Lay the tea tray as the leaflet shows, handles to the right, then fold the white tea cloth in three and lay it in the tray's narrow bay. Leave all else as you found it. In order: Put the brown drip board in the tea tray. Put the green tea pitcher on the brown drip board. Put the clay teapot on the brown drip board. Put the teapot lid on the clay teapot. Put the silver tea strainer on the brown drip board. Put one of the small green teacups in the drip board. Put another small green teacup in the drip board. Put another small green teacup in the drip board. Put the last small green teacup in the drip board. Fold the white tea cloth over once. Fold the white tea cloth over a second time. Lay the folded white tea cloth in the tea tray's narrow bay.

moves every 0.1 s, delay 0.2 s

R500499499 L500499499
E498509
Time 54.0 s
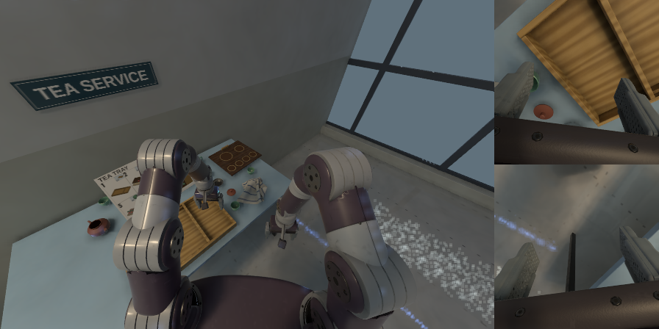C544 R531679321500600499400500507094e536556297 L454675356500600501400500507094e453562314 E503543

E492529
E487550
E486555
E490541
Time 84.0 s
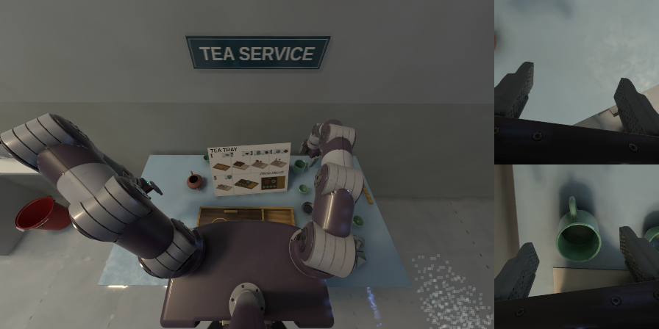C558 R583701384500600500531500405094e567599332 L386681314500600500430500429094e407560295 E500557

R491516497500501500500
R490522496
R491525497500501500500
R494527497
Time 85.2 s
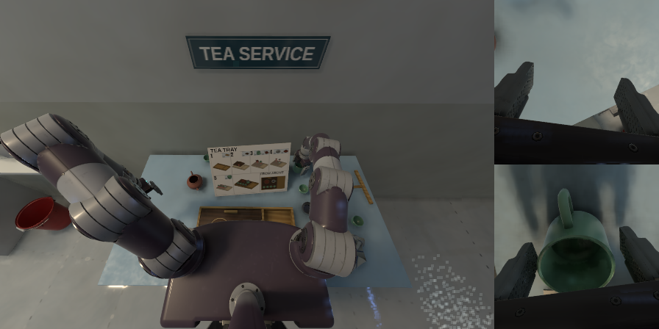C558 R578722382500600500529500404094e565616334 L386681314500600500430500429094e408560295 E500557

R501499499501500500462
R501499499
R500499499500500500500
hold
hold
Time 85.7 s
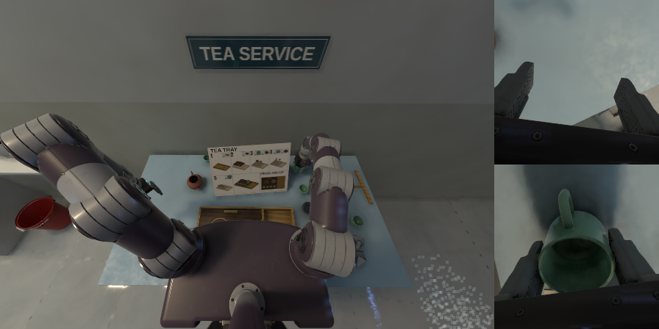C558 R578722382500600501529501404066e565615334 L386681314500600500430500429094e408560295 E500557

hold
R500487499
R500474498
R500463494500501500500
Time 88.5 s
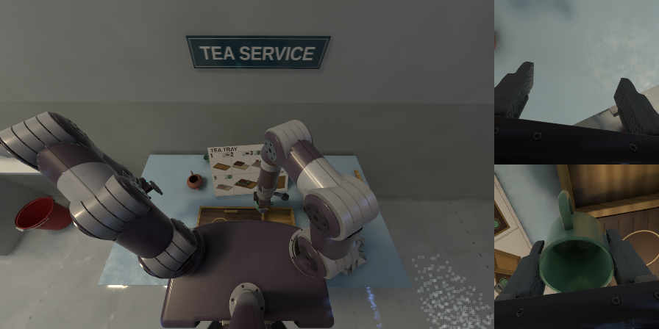C558 R516700316500600500498500400067e520574307 L387681315500600500430500429094e407559296 E500557

B487510501
B475519501
B464526501
B458531502
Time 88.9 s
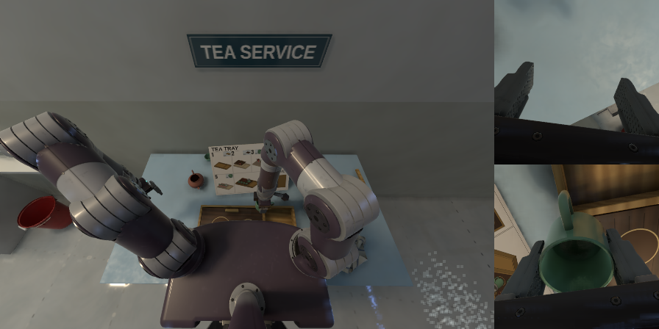C558 R515701314500600500499500400067e519573306 L386680313500600499430499429094e407559295 E500557

B458531502
B464527502
B474520501
B488510500
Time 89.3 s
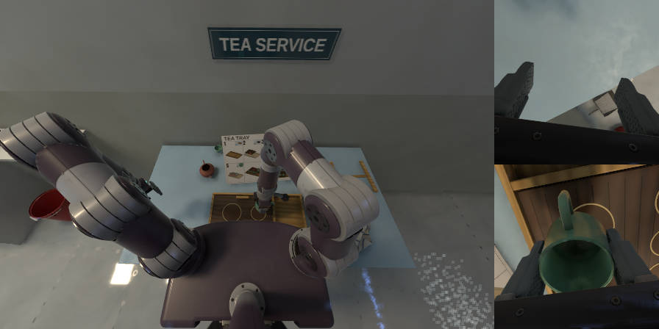C557 R517700316501600501499501400067e523573311 L387681315501600500430501429094e410559300 E500557

hold
hold
hold
hold
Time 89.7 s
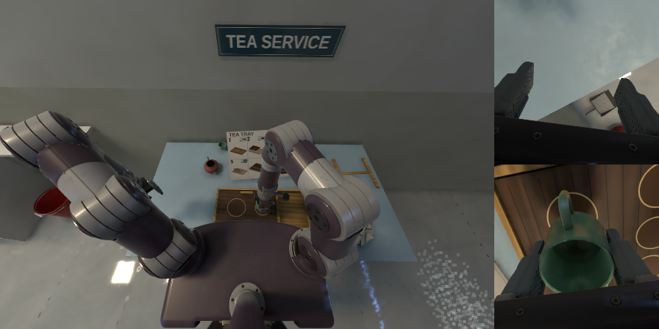C558 R517700316500600500499500400067e521574308 L387680315500600500430500429094e408559297 E500557

R498498496500500500500
hold
hold
hold
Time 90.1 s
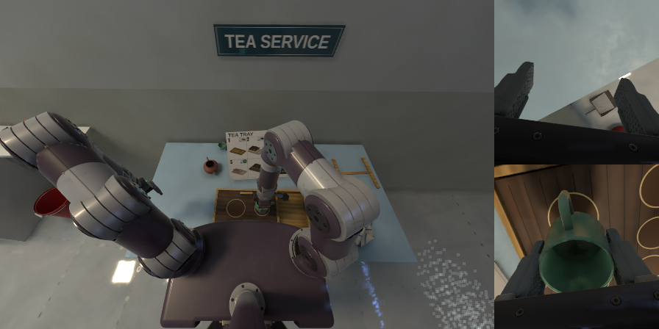C558 R516700316500600500498500400067e521573307 L387681315500600500430500429094e408559297 E500557

R503508502
R504518502
R503522502
R503521501
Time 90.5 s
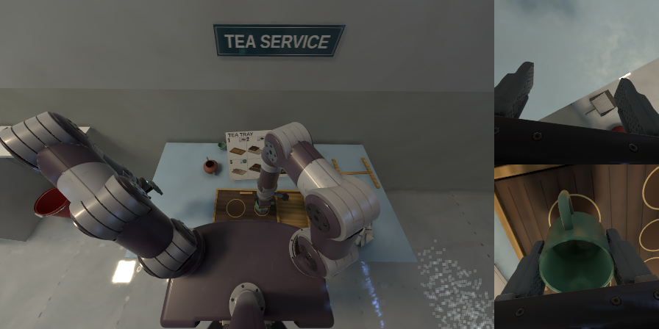C558 R516703316500600500498500400067e520575307 L386681315500600500430500429094e407559296 E500557

R502518501
R502513500
R501506499
R501502498500501500516
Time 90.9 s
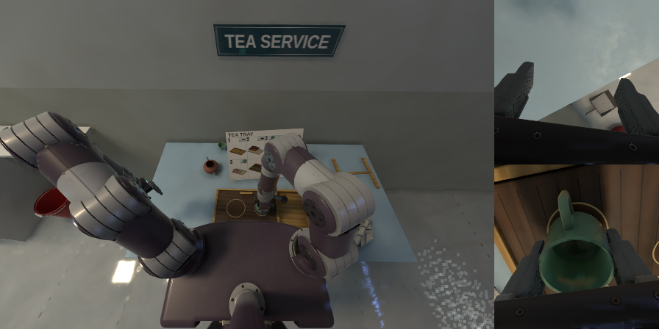C558 R517712317500600500498500400067e521585308 L387681315500600500430500429094e407559296 E500557

R501502499500501500500
hold
hold
R501499498
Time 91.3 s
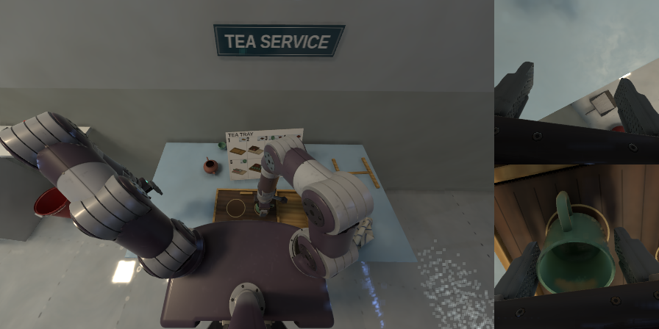C558 R517713317500600500498500400083e521586308 L387681315500600500430500429094e408559296 E500557

hold
hold
hold
hold
hold
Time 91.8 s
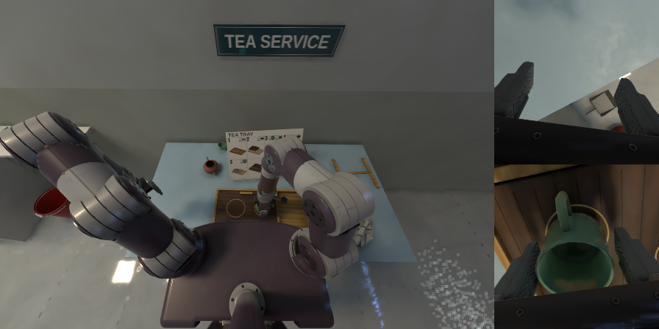C558 R517713317500600500498500400083e521586308 L386681315500600500430500429094e407559296 E500557

hold
R501500500
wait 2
R501499499
R501497499 L502499500
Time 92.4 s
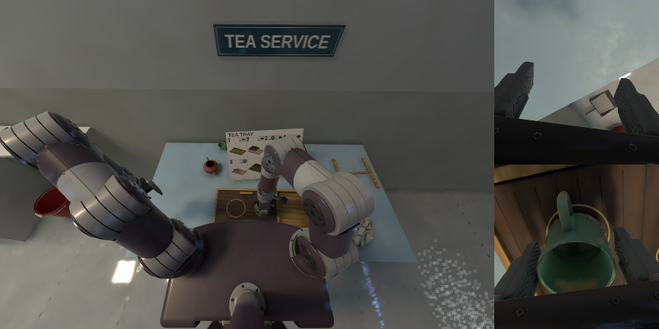C558 R517713317500600500498500400083e521587308 L387681315500600500430500429094e407559296 E500557

R501487499 L509500507500501500500
R502476499 L517500517500502500500
R503466500 L527501529500504500500
R507461499500502500500 L534502537500505500500
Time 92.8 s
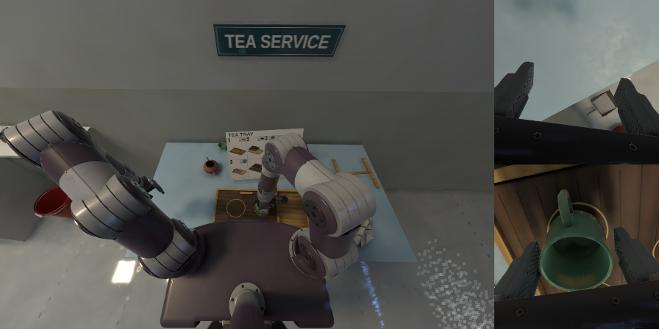C558 R518709317500600500498500400083e522584308 L389681317500600500429500430094e408559298 E500557

R521463499500508500500 L538502541501505500500
R536470499500514500500 L539502542501505500500
R549480498499519500500 L540502542501505500500
R557489497499522500500 L539502543501505500500
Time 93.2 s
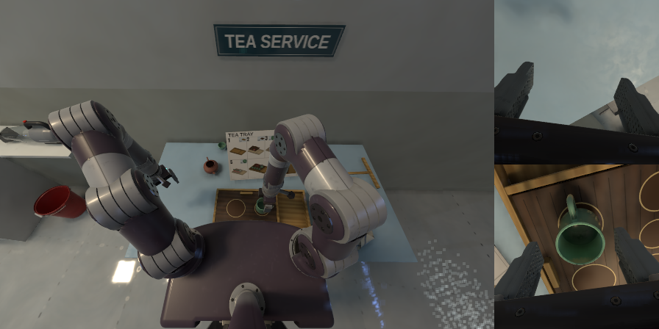C558 R523694317500600501490501401083e526569307 L403682333500600499424499435094e418561307 E500557

R560494497500524500500 L539502543501505499500
R560494497500524499500e546493510 L539502543501505499500e514507511
R559494496500524499500 L539502543501506499500e526514521
R559495496499524499500 L539503544501506500500
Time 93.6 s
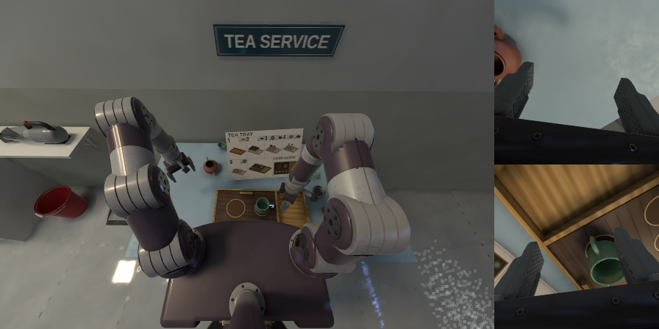C558 R546688317498600500459500409083e544563303 L419684352500600499420499441094e429566318 E500557

R559495496499524498500 L539505543501505500500
R560495496499524498500 L537508541501505499500
R560494496500524499500 L528522531501506499500
R560492497500524499500 L517537519501506499500
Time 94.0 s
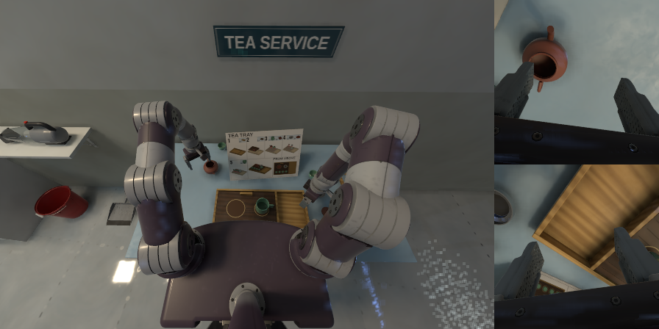C558 R571686317499600500430499429083e563561303 L436687370499600499415499447094e440574326 E500557

R558492496499523499500 L507538509501505499500
R555492497499522498500 L501530503
R545493498500518498500 L499517500502501500500
R533495498500514499500
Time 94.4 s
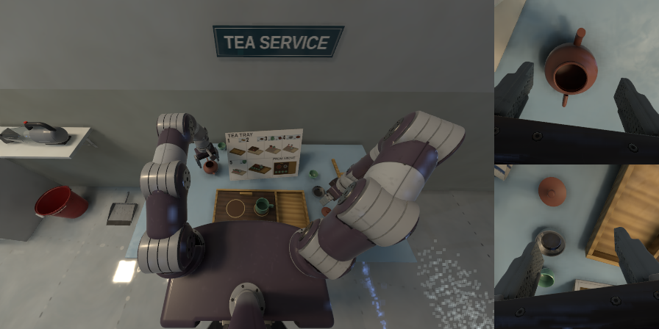C558 R595683316498600500410499457083e578561298 L442700378500600499411499454094e445589333 E500557

R518497498499508499500
R506498499
R500499499500500499500
hold
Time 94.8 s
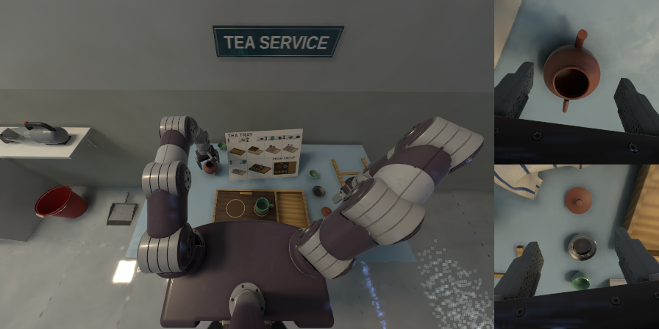C558 R607682316499600500404499472083e584562295 L442703378500600500411500454094e445592334 E500557

hold
hold
hold
R499499499
R498499500 L499499499
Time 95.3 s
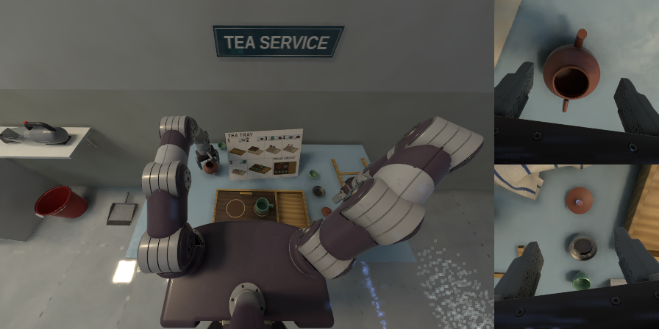C558 R607682316500600500404500472083e584562295 L442703378500600500411500454094e445592334 E500557

hold
hold
hold
L499499503500501500500
L498499506
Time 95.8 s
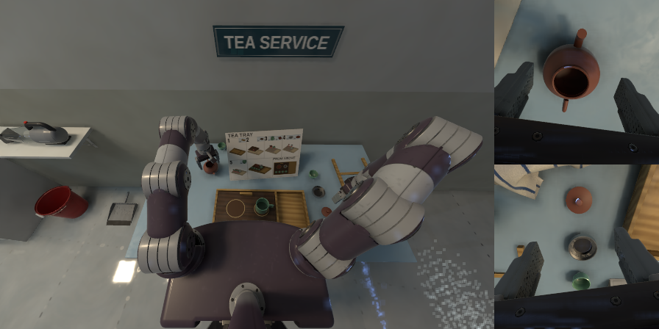C558 R607682316500600500404500472083e584562295 L442703378500600500411500454094e445592334 E500557

R499499499
hold
hold
hold
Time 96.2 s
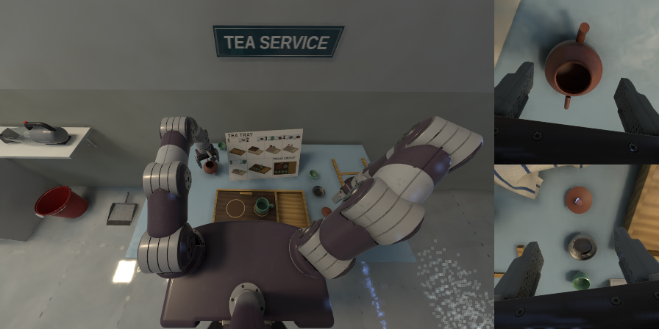C558 R607682316500600500404500472083e584562295 L442703380500600500411500455094e445593335 E500557

L496510505500501500500
L494521510500502500500
L494526509
L495526506
L497526503
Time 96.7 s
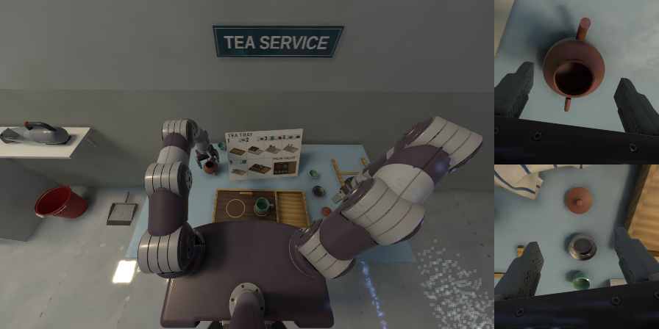C558 R607682316500600500404500472083e584562296 L440708382500600500410499456094e444599336 E500557

L498524501
L498523501
L499521501
L499512500
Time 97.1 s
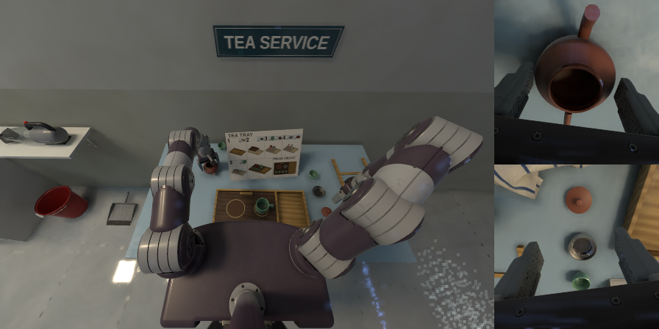C558 R607682316500600500404500472083e584562295 L439719384500600499410499456094e443611337 E500557

L499503500
hold
hold
L499500498500500500483
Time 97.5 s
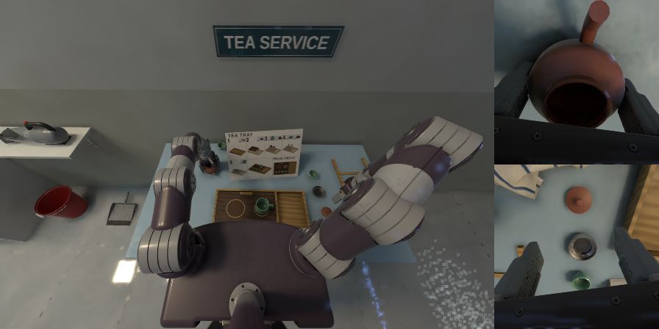C558 R607682316500600500404500472083e584562295 L439725385500600500410500457094e443617337 E500557

hold
hold
hold
hold
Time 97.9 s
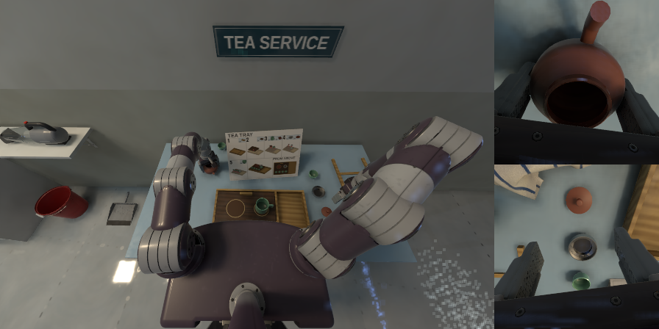C558 R607682316500600500404500472083e584562296 L439724385500600500410500457090e443616337 E500557

hold
L499489499
L500475498500501500500
L503461495500505500500
L508458485500512500500
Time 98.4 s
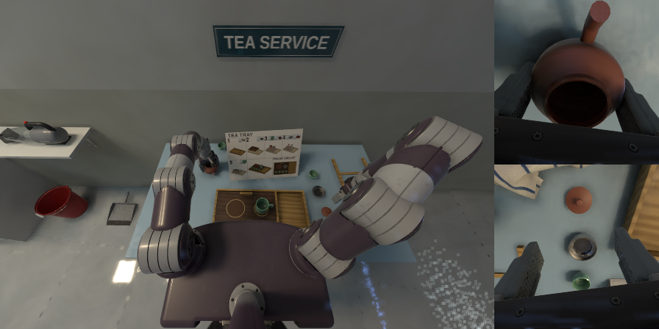C558 R607682316500600500404500472083e584562295 L439721385500600500410500457089e443615337 E500557

L517467472500523500500
L524482460499533500500
L527492454499538500500
L528495453499540499500
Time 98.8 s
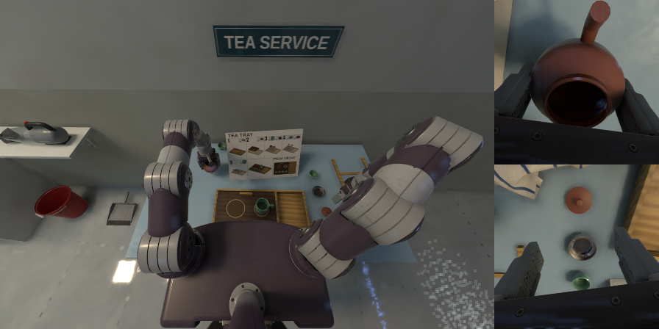C558 R607682316500600500404500472083e584562295 L446707374499600501401500487089e447592334 E500557

L528496453499540499500
L528496453499540500500
L528496453499540500500
L528496453499539500500
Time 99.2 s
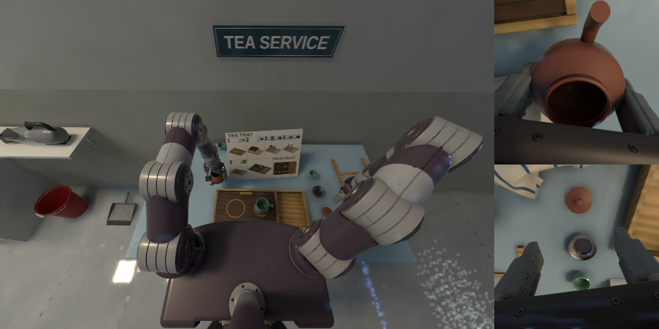C558 R607682316500600500404500472083e584562295 L456706357500600501408500538089e453585330 E500557

L528496453499539500500
L527496454499540500500
L527496453499540499500
L526497454499539499500
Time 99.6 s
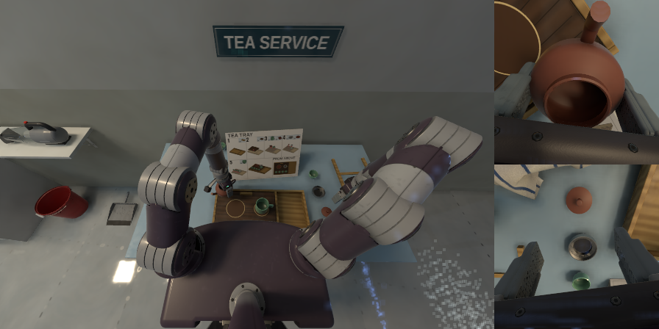C558 R607682316500600500404500472083e584562296 L469705337499600501444499583089e464580324 E500557

L522498459500533500500
L516498468500525500500
L508499482500515500500
L502499493
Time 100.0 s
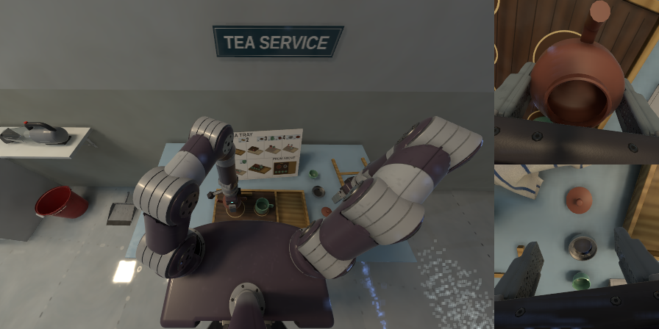C558 R606682316500600500404500472083e584562296 L479704320500600500493500600089e475577315 E500557

hold
hold
L501508501
Re499500500 L503516502e509517511
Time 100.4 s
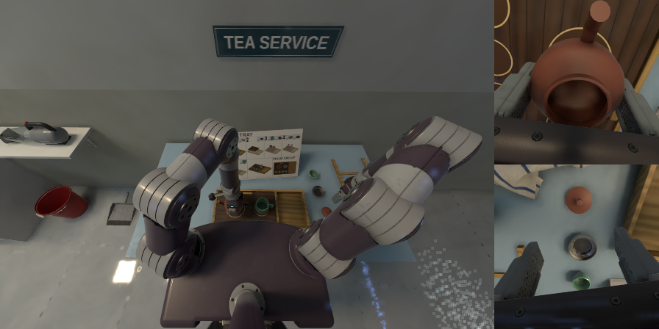C558 R606682316500600500404500472083e584562296 L481704317500600500502500600089e478577312 E500557

L503520501
L502521501
L500517500
L499511499
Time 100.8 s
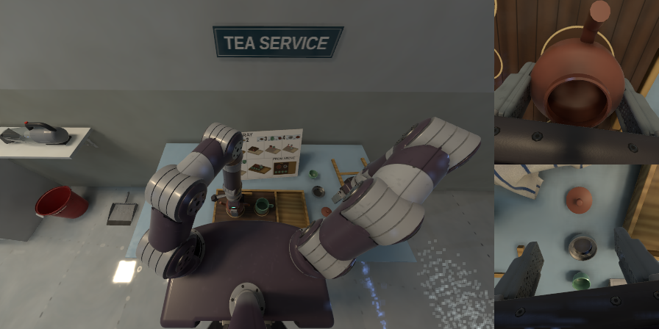C558 R606682316500600500404500472083e584562296 L482711318500600500502500600089e480583316 E500557

L499505499
L499502499500500500510
hold
hold
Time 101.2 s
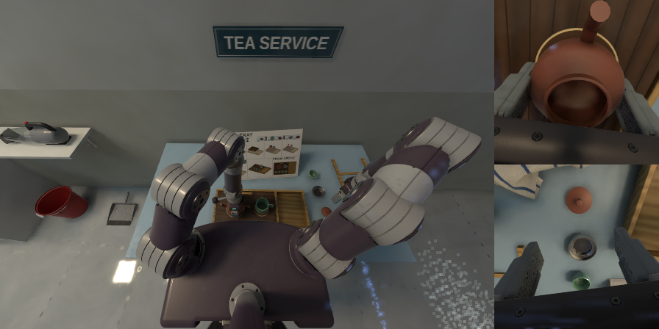C558 R606682316500600500404500472083e584562296 L482716319500600500502500600093e482589317 E500557

hold
L499499499
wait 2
R504504493500496500494 L499486499
R510512488500491500484 L499472499
